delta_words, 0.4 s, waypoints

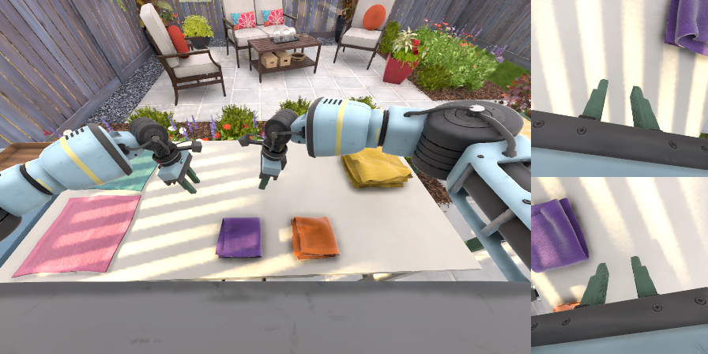R -10 470 358, -24 97 -5, -1 5 100, 33. L -236 483 350, 24 97 -5, -1 -5 -100, 33. Base. Head 0 52. Camera 1362, 0 78 62, 100 0 0

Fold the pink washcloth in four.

R right 0 L right 0 B500571499 E501500
